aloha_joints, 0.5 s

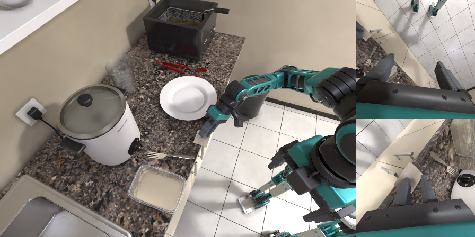R joints -32 44 32 131 -122 68 -95, 364 -374 31, 62 17 -77, 74 20 64, 26. L joints 124 4 -87 86 -56 97 -95, 341 -61 313, 0 0 -100, 0 100 0, 94. Torso joints 245. Camera 565 -45 709, -16 -54 -83, -93 36 -6
[2.166, 0.071, -1.514, 1.505, -0.980, 1.693, -1.651, 1.00, -0.552, 0.763, 0.555, 2.288, -2.127, 1.184, -1.659, 0.27, 0.245]

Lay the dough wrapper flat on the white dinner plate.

[2.166, 0.070, -1.515, 1.504, -0.980, 1.692, -1.652, 1.00, -0.717, 0.640, 0.655, 2.356, -2.111, 1.144, -1.767, 0.27, 0.245]
